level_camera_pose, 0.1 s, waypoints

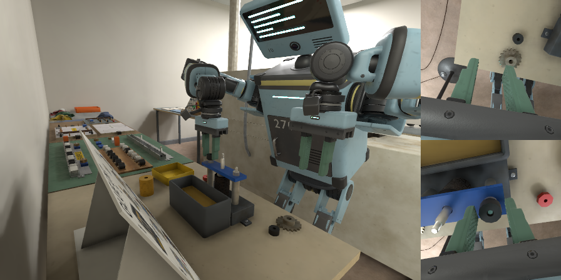R 4 211 671, 0 100 0, -63 0 78, 36. L 222 161 433, -2 100 0, -60 -1 80, 32. Base. Camera 369, 0 24 97, 100 -2 0
R501553418500600500437500578036 L556540358498600500440499580032 B500500500

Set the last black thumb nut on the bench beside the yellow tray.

R501553418500600500482500598036 L556540358498600501440498580032
